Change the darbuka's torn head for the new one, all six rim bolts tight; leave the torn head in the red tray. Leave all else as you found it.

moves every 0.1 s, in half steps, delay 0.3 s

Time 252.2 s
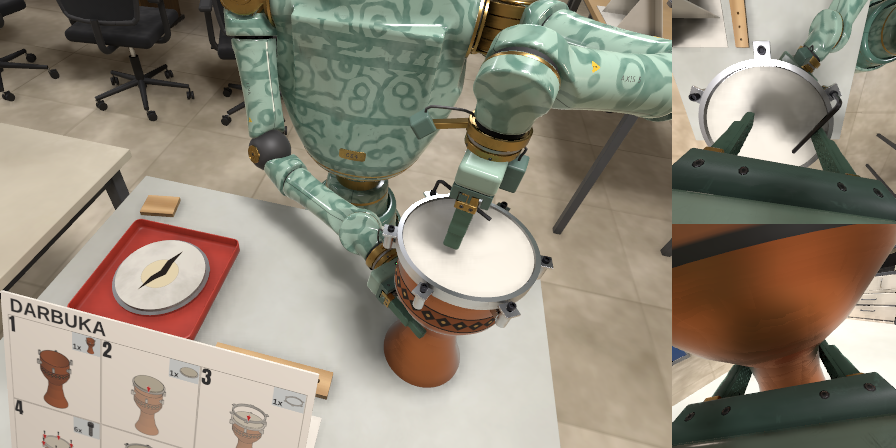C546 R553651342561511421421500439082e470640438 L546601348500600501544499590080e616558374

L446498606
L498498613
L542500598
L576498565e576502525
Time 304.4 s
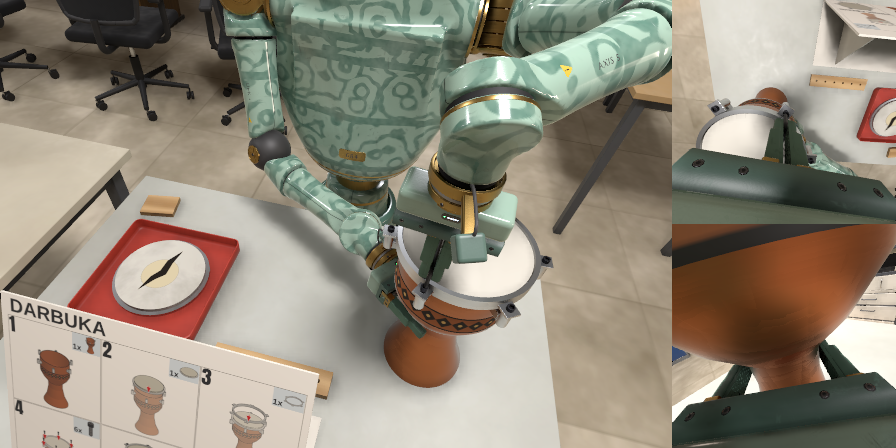C546 R553651342561510421421500439082e470640437 L534599326500600500408500538004e591540371

L502500499500520500500e500500500
L502496499500536500500
L502500499500530500500
L502504501
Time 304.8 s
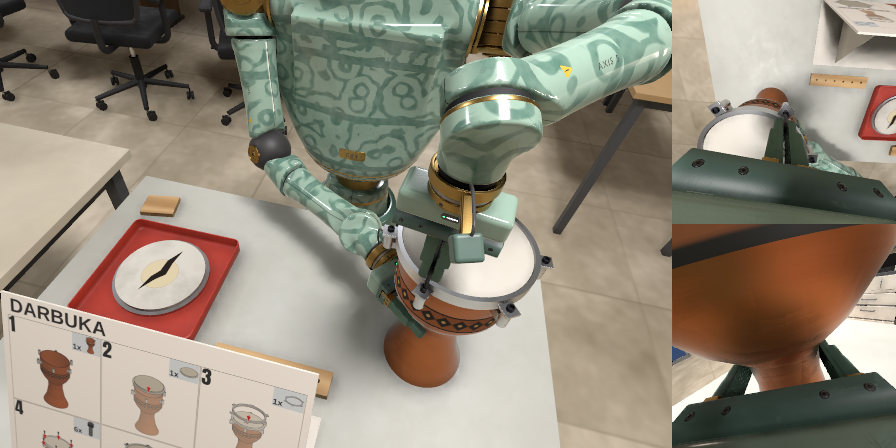C546 R553651342561510421421500439082e470640437 L534599326500600500408500540004e591540371

L501506502
L501504502
hold
hold
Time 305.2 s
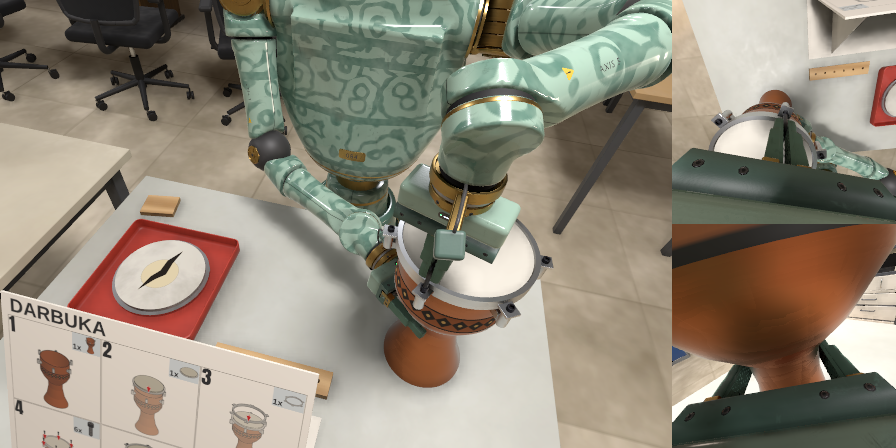C546 R553651342561510421421500439082e470640437 L534599326500600500416500555004e592541370

L502498501502518499500
L504496499502534499500
L504500499500528500500
L501506502
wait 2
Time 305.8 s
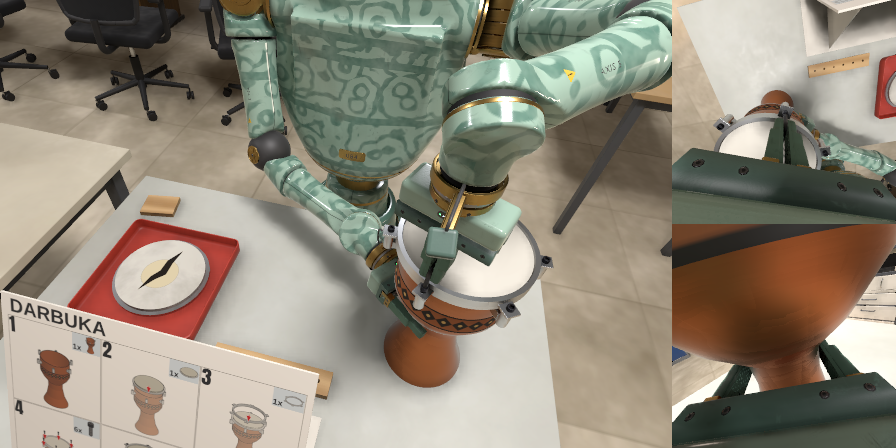C546 R553651342561510421421500439082e470640437 L534599326500600501424499565004e592542370

hold
L501500502502520499500
L502496499502536499500
L502500499500528500500
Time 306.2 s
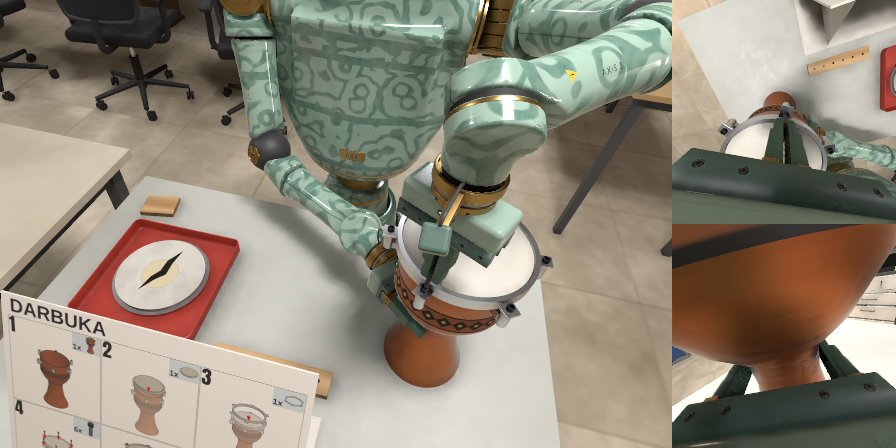C546 R553651342561510421421500439082e470640437 L535599326500600499427500568004e592543370

L500504500
hold
L499504502
hold
